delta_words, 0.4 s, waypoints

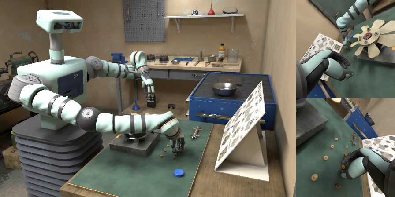R 105 559 921, 1 100 0, 60 -1 80, 19, tips 12 23 104, 20 55 105, 6 55 105. L -15 389 1175, 0 100 0, -54 0 84, 16, tips 12 -25 104, 20 -53 105, 6 -54 105. Base. Camera 583, -1 32 95, 100 4 0

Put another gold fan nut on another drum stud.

R left 1 up 3 near 1 tipleft 1 open 1t501500501i500500500m500501500 L right 0t500500500i500500500m500500500 B500500500
